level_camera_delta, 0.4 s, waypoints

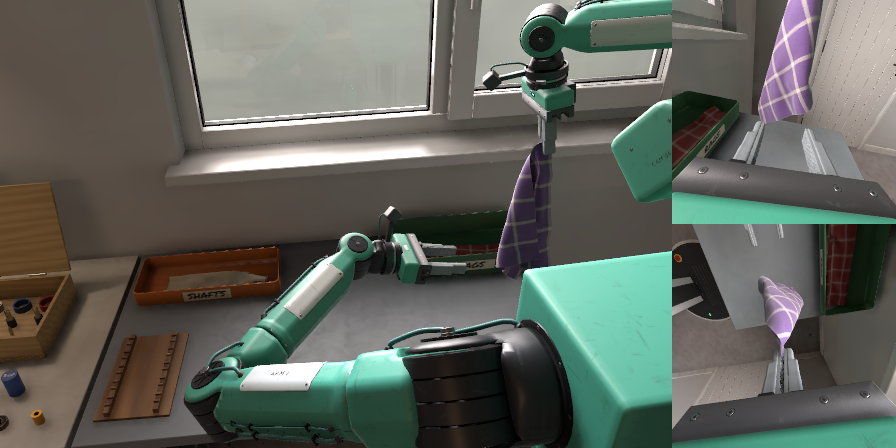R 365 428 936, 17 98 2, -9 0 100, 2. L 209 660 919, 97 18 14, 14 1 -99, 50. Base. Camera 829, -2 52 85, 100 4 0

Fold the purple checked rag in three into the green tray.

R500500500500500500499 L500500500 B500500500
